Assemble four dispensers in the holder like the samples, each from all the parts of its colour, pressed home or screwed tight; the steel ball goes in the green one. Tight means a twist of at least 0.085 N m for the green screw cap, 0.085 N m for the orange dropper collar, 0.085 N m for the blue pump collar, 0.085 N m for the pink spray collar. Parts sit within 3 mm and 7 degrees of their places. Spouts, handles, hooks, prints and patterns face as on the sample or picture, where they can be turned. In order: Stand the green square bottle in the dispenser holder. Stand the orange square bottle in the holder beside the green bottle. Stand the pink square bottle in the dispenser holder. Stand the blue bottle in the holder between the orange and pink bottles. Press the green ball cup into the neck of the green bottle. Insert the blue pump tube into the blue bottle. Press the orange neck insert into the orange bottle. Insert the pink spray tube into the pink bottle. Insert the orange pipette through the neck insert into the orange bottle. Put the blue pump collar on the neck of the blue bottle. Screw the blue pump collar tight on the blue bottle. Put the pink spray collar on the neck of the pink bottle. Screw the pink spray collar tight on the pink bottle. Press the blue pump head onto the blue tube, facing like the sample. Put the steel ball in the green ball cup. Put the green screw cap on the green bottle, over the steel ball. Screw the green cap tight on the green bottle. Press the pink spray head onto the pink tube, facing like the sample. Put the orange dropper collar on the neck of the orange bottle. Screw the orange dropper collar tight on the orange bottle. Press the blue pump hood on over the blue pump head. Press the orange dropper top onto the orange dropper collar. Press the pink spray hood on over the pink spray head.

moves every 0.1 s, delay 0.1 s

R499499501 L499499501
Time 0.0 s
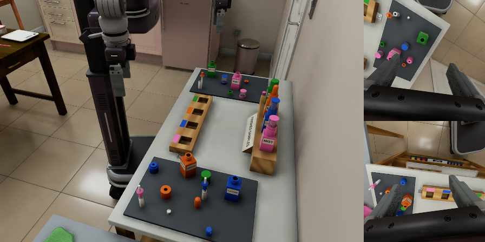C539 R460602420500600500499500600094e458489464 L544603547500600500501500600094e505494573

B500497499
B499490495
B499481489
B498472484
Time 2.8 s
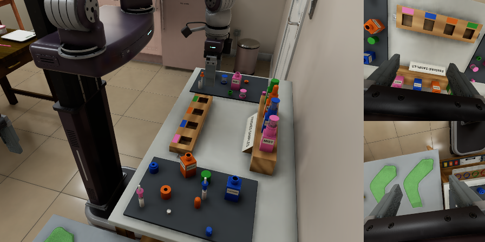C539 R408602340500600500529500596094e420489382 L526603436500600500531500595094e498493472

hold
hold
hold
hold
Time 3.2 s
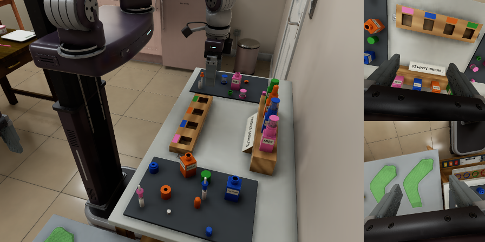C539 R410602340500600500529500596094e420489382 L528603435500600500530500595094e498494472

hold
R505501505500502500463 L499501509500500500463
R514504509500504500500 L502505518
R527509515500506500500 L505509531500499500500
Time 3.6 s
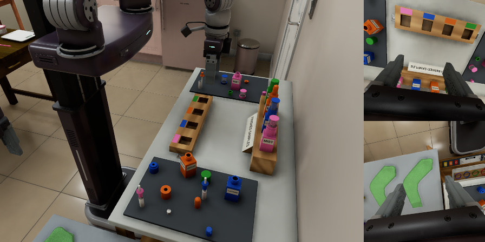C539 R411603341500600500531500595064e421489382 L527604438500600500531500595064e498494472

R538513521500509500500 L506513545
R544515524500511500500 L507516553500499500500
R547516527500512500500 L507517556500498500500
R548517527499512499500 L506517557
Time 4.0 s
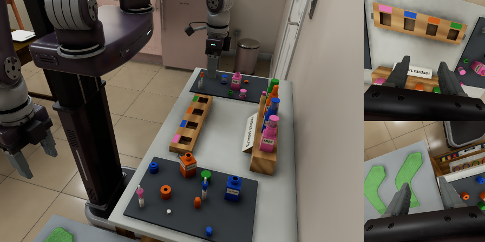C539 R428609349499600500544500590057e429490382 L530610457500600500529500596057e503493480

R549517527500512499500 L506517558500499499500
R549517526500512499500 L506517557500499499500
R548517526500512499500 L506517557501499500500
R548517527500512499500 L507517558501498500500
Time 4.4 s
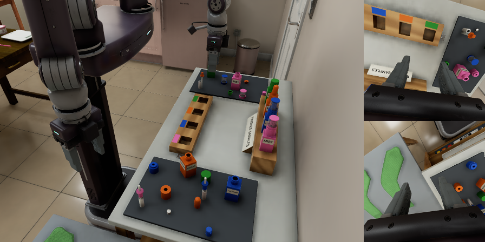C539 R450617360499600500560501580057e443493382 L533618482500600499527501596057e511494491

R549517527500512499500 L506517558
R548517526500512499500 L506517558501499499500
R548517527500512499500 L506517558501499499500
R548517527500512499500 L505517558501498500500
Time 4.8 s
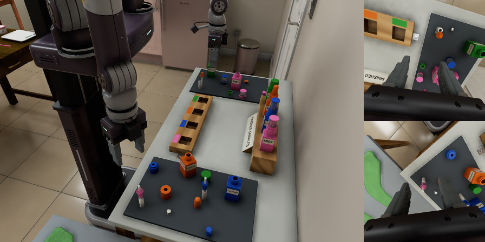C539 R472625371499600500574501567057e460499384 L537625507500600499525501597057e520499507

R549518527500512498500 L506517558
R549518526500512498500 L506517558
R548517525500512499500 L506516557501499499500
R541514522500510499500 L505514549
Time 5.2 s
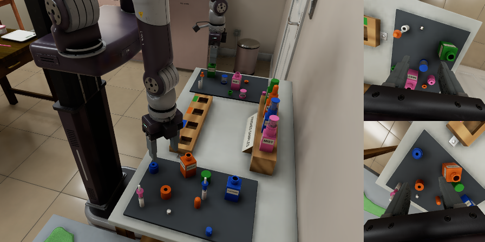C539 R494633383499600499585501552057e478507391 L540633531500600499523501597057e525507527

R532511517500508499500 L504511538500499500500
R520507510500505499500 L502506524
R509503504501502499500 L500502512
R503500500501501498500
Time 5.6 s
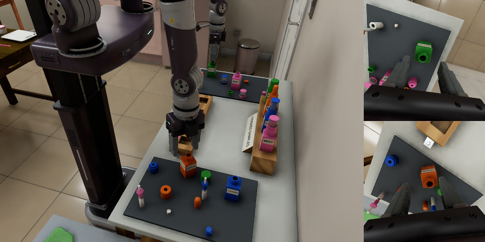C539 R506638389499600499590501543057e488513398 L542638545499600499522501598057e526512540

R500500499 L499499500
hold
R499499500500500500500
hold
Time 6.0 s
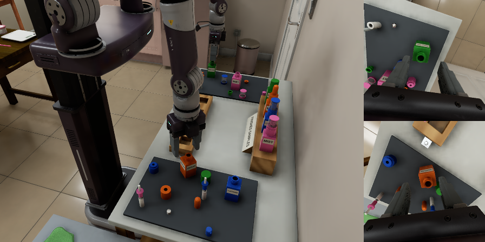C539 R506638389500600500590500543057e488513398 L542638546500600499522501598057e526513541

hold
R499500500
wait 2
L498498499
hold
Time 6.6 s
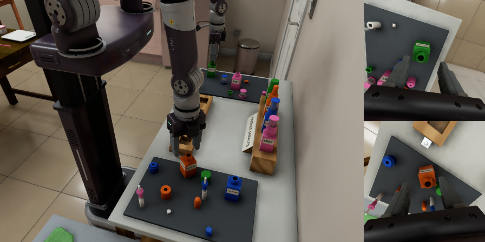C539 R507638389500600500590500543057e488513398 L542638546500600499522501598057e526513541

hold
hold
L496506497501499499500
L494514494
L495522495500499500500
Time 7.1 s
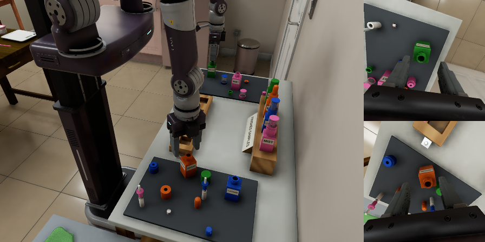C539 R506638389500600500590500543057e488513398 L541639545500600500521500598057e526513540

L497526498
L499522500
L499515500
L499507500
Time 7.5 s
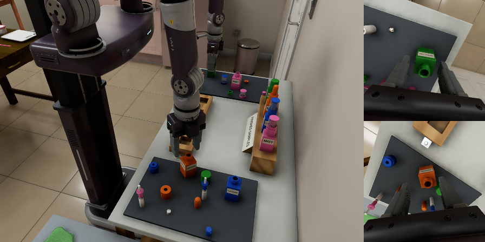C539 R507638389500600500590500543057e488513398 L540649544500600500521500598057e529523541

hold
hold
L498499499500500500478
hold
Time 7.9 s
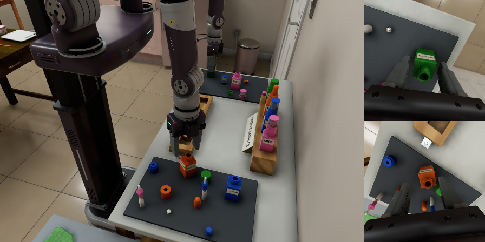C539 R506638389500600500590500543057e488513398 L540651544500600500521500598057e530525541

L499499500
hold
hold
L499499500500500500497
L499498499
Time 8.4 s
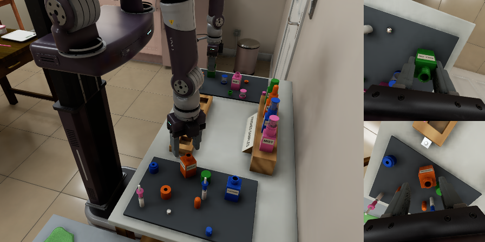C539 R507638389500600500590500543057e488513398 L540651544500600500521500598037e530525541

L499491498
L498481495
L496468487500501500500
L494459477500502500500
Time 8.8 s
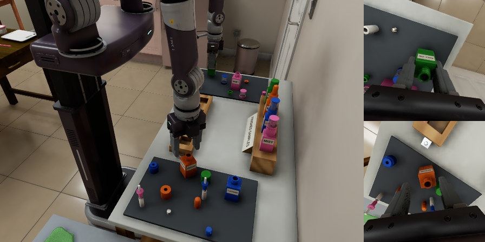C539 R507638389500600500591500543057e488513398 L540645542500600500521500598037e529521540

L491459464500502500500
L489464453500502500500
L488472446499503500500
L487482443499503501500
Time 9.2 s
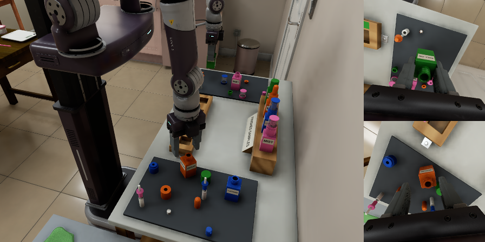C539 R506638389500600500591500543057e488513398 L536629525501600500524500597037e523504526

L486495442499503501500
L487506441500503500500
L488516442500503500500
L490521446500503501500
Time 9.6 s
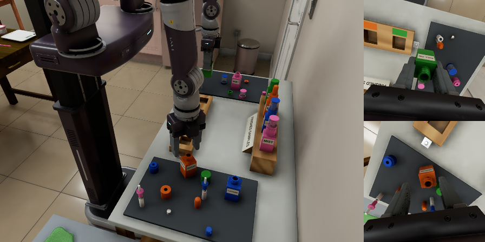C539 R506638389500600500590500543057e488513398 L529629500501600500528500596037e521501505

L493524456499503500500
L495523468
L497516483
L500509494
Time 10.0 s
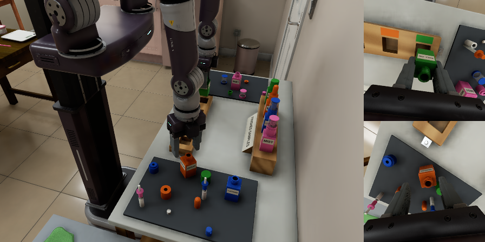C539 R506638389500600500590500543057e488513398 L526640484500600501531499595037e519512488

L501504499
hold
L500499500
hold
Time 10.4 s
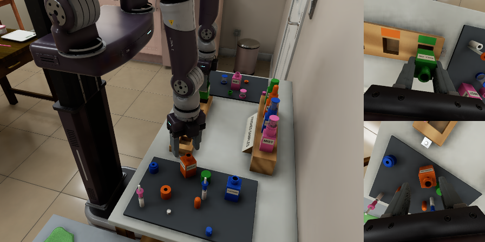C539 R506638389500600500590500543057e488513398 L526641483500600500531500595037e517515488

hold
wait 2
L500500502
hold
hold
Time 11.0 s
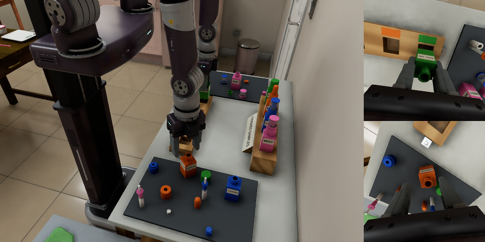C539 R506638389500600500590500543057e488513398 L526642483500600500531500595037e517515488

hold
R503505500 L497504501
R507512499500499500500 L496508501
R505520500 L498510501500501500500
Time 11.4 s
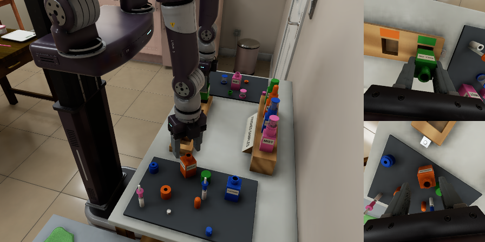C539 R507640389500600500590500543057e489514398 L526643484500600500531500595037e517516488

R502525500 L498511501
R500522500 L499513501
R499514501 L499513501
R498506501 L499511501
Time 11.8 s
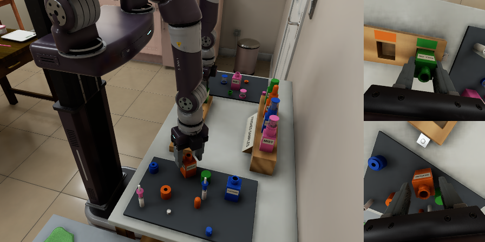C539 R509650389500600500590500543057e493524396 L526649484500600500532500595037e517521488

R498501501 L499508500
L499504500
L499501501
hold
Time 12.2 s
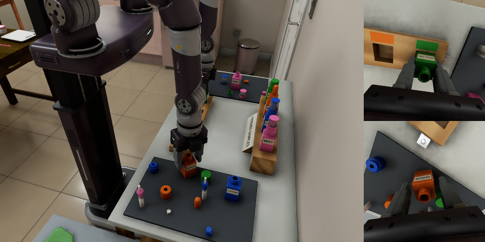C539 R509651389500600500590500543057e493525396 L525652484500600500532500595037e517525488

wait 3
R499498501
hold
R500498501
hold
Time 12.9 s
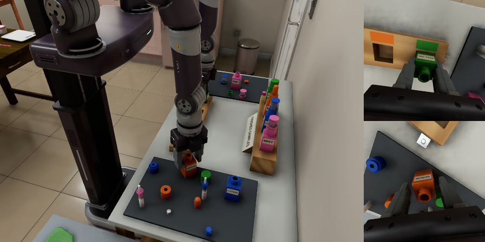C539 R509651389500600500590500543057e493525396 L525652484500600500532500595037e517525488

R499499501
R499499501500500500478 L499501501500500500520
hold
hold
hold
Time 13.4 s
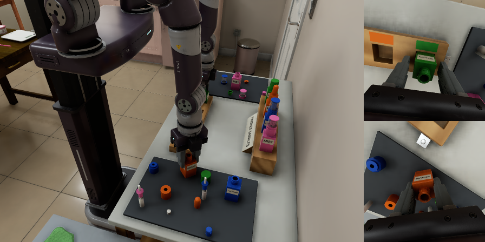C539 R509650389500600500590500543037e493525396 L525652484500600500532500595057e517525488

L499498500
R499499501500500500497 L499493500
R499498501 L499485501
R499491503 L499476501
